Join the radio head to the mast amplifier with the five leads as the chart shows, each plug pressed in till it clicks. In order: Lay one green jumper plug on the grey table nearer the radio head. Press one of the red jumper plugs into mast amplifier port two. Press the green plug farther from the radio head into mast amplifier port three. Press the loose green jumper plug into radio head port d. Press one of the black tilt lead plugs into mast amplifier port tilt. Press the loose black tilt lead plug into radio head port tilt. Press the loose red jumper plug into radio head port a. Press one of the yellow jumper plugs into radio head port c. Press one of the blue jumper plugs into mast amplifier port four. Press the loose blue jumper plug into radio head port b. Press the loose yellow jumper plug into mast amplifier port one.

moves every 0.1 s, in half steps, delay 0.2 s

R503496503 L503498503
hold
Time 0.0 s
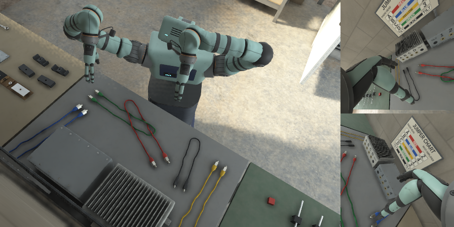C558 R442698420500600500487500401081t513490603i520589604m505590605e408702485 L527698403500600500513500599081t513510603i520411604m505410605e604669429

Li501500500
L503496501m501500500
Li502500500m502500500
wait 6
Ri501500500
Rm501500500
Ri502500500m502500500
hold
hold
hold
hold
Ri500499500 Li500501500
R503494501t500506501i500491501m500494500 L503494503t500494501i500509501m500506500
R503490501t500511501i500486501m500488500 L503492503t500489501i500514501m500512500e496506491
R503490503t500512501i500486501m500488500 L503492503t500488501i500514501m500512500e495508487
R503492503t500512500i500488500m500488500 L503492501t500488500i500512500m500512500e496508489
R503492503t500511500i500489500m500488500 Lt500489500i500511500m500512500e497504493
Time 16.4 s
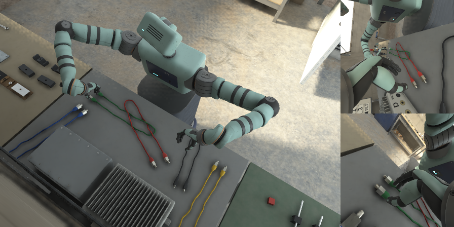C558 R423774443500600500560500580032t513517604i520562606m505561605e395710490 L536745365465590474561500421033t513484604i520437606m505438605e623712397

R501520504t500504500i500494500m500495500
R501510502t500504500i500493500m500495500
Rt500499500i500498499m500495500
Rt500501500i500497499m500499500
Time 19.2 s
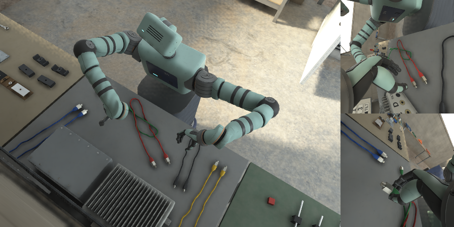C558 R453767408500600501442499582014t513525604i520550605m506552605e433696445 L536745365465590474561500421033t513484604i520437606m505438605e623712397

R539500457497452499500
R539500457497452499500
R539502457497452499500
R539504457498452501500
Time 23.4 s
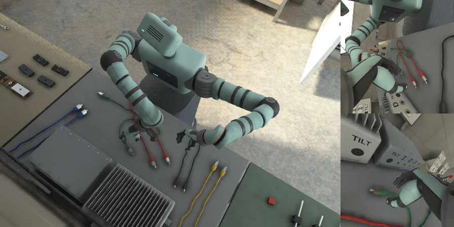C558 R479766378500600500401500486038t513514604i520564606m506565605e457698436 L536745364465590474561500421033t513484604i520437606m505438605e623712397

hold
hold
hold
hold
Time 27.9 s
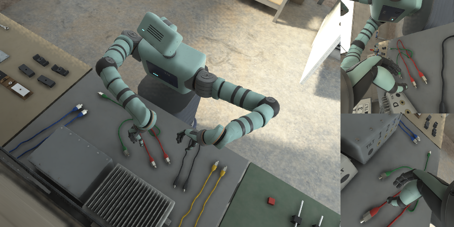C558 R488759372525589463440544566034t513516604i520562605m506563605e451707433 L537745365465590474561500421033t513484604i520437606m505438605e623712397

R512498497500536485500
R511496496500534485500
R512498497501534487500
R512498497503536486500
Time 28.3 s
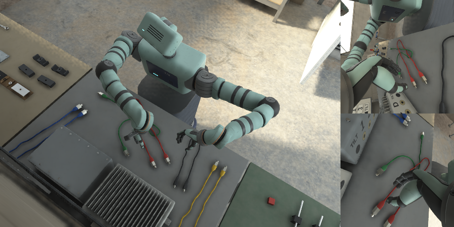C558 R491759370523587456467550580034t513516604i520562605m506563605e451711432 L536745365465590474561500421033t513484604i520437606m505438605e623712397

R511498496503536486500
R511498496504536488500
R512498497506536487500
R512500497507536486500
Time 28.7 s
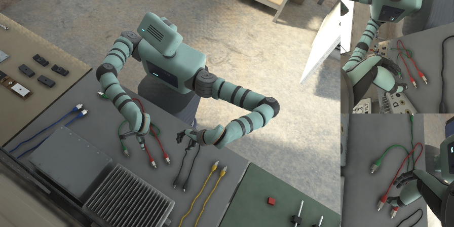C558 R493759369520586452491550586034t513516604i520562605m506563605e451714431 L537745365465590474561500421033t513484604i520437606m505438605e623712397

R511500496507536486500
R511500496509536486500
R512502497509538486500
R513502495509538486500
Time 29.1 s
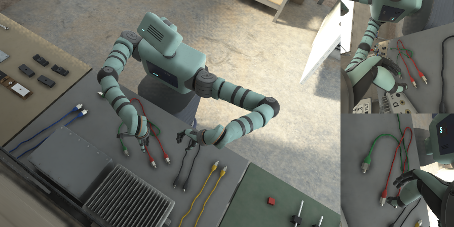C558 R496760367514587453524543587034t513516604i520562605m506563605e452718429 L537745365465590474561500421033t513484604i520437606m505438605e623712397

R513502495511540485500
R511504496513540484500
R511508496515540483500
R512510493517540484500
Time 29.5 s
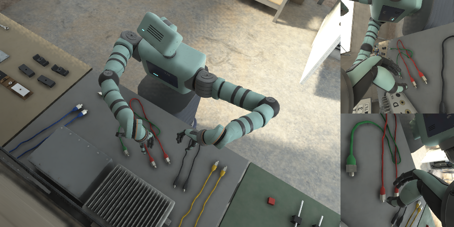C558 R499761365510590457554531578034t513516604i520562605m506563605e452723429 L537745365465590474561500421033t513484604i520437606m505438605e623712397

R512510493517540484500
R513514495517538483500
R511522496517536483500
R509530496515534483500
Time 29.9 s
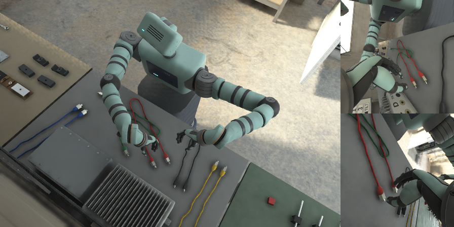C558 R501764363509593466576516563034t513516604i520562605m506563605e454727428 L537745365465590474561500421033t513484604i520437606m505438605e623712397

R506528498508522488500e496542500
R501520502502508495500
R500510504
hold
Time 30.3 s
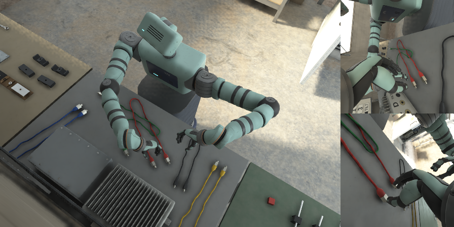C558 R503771362513596474590500544034t513516604i520562605m506563605e452736428 L536745365465590474561500420033t513484604i520437606m505438605e623712397

hold
hold
R499522503t500502500i500498500m500497500
R500544500t500504500i500496500m500495500
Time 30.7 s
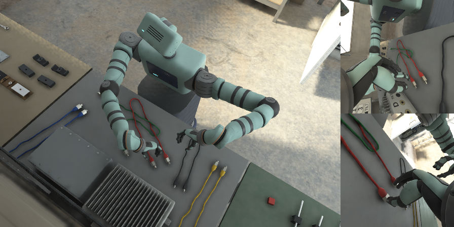C558 R503772362513595473590500544034t513516604i520562605m506563605e452737428 L537745365465590474561500421033t513484604i520437606m505438605e623712397

R500542500t500504500i500496500m500495500
R499532503t500504500i500496500m500495500
R500520506t500503500i500496500m500495500
R500508506t500503500i500496500m500495500
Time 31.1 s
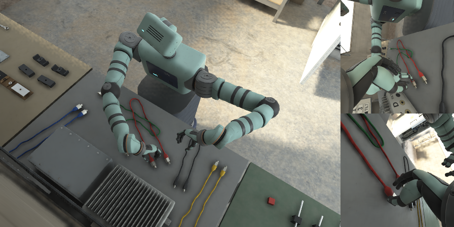C558 R503780361513596474590500544026t513520604i520559605m506558605e453741428 L536745364465590474561500421033t513484604i520437606m505438605e623712397

R500502504t500503500i500496500m500495500
Rt500503500i500495500m500494500
Rt500499500m500499500
Ri500495500
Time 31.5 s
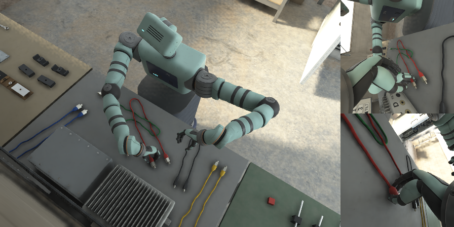C558 R504782361513595473590500544018t513523604i520554605m506552606e453742428 L537744365465590474561500421033t513484604i520437606m505438605e623712397

Ri500495500
Ri500494500
Rt500503500i499498499m500498499
Rt501511498i499496498m499494498
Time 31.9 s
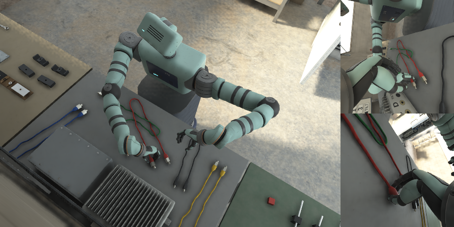C558 R504782362513596474590500544018t513521604i520551606m506552606e453742428 L537745365465590474561500421033t513484604i520437606m505438605e623712397

Rt502518495i498493497m499492497
Rt502520493i498491496m499492496
Rt502519494i498490496m500491496
Rt501518494
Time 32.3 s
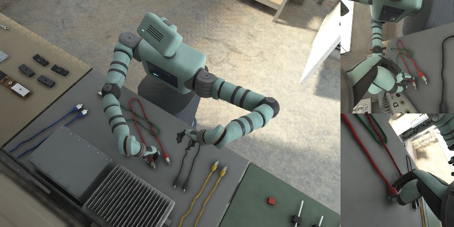C558 R504782361513596474590500544014t513524604i520550605m505550605e453742428 L536745365465590474561500420033t513484604i520437606m505438605e623712397

R500496504
R499482503
R497464503500502500500t501516495i499491497m499492497
R489438511500506500500t501512497i499493498m499494498
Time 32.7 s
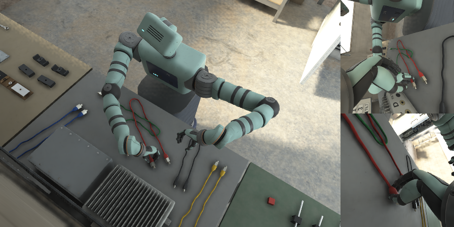C558 R504782361513596473590500544013t513524604i520550605m506550605e453742428 L537745365465590474561500420033t513484604i520437606m505438605e623712397

R477420518500510500500
R449426529500522500500m499493497
R421442540500534500500t501515496i499492498
R406464546499540498500t501517494i498491497m499492496
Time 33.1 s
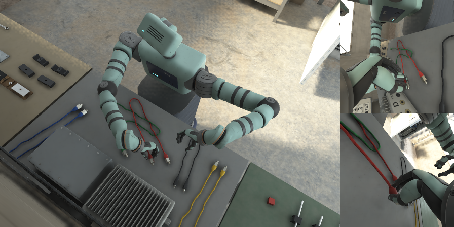C558 R500768363511596473593500538014t513523604i520550605m506550605e442736431 L537745365465590474561500420033t513484604i520437606m505438605e623712397

R401478548499544498500t501519494m499491496
R399488549502544499500i498491496e410526566
R399496549502544499500
R400500546502544499500
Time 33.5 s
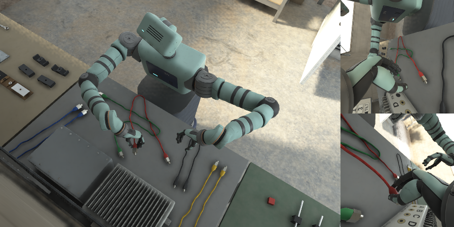C558 R479762372502595470600500507013t513524604i520549606m505550605e418740444 L536745365465590474561500420033t513484604i520437606m505438605e623712397

R398504547502544499500
R400508546500544500500
R403514543501542502500
R422528525503532501500
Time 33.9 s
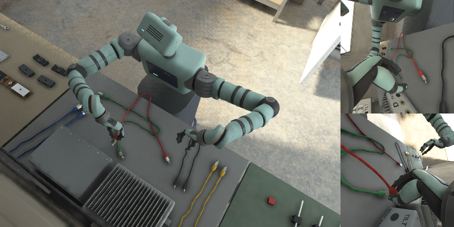C558 R459762381494595471597499477013t513524604i520549605m505549605e406743457 L537745365465590474561500421033t513484604i520437606m505438605e623712397

R443542503502520499500
R469536493500510500500t501516495i499492498m500493497
R486522493t501513496i499494498m500494497
R497508497
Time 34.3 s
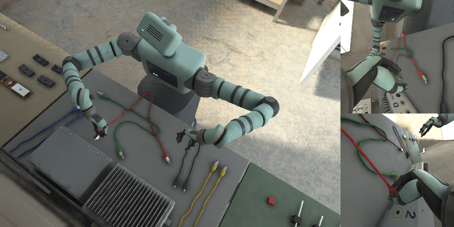C558 R440770386487596474588500453013t513524604i520549605m505549605e398748471 L536745365465590474561500421033t513484604i520437606m505438605e623712397

hold
Rm500494498
hold
hold
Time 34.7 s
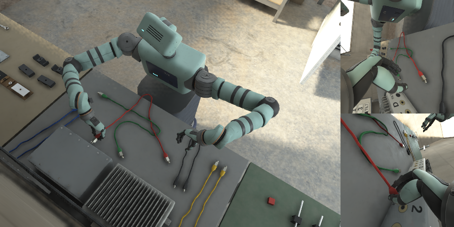C558 R439772385486595474588500453014t513523604i520549605m505550605e399749470 L536745365465590474561500420033t513484604i520437606m505438605e623712397

hold
R501498502
hold
hold
R496496491498496501500
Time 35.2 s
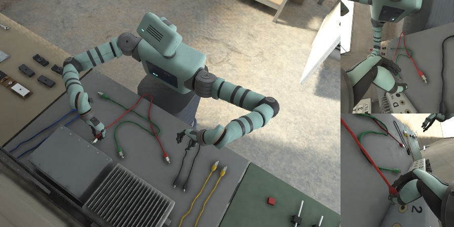C558 R439772384486595474588500453014t513523604i520550605m505550605e399749470 L536745365465590474561500420033t513484604i520437606m505438605e623712397

R493494481497492503500
R493494483497494503500
R494496491t500513496m500494497
R493496494
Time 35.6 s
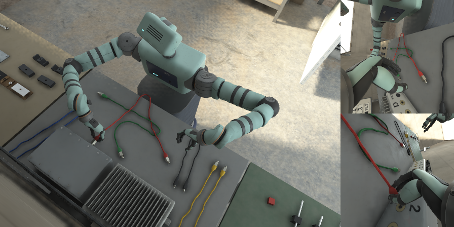C558 R438772381486595472590501456014t513523604i520550605m505550605e400748468 L536745364465590474561500421033t513484604i520437606m505438605e623712397

R493496494
R493498494
R492496490t500514496i498492498m500493497
R492496490t499515495i498491497m499492496
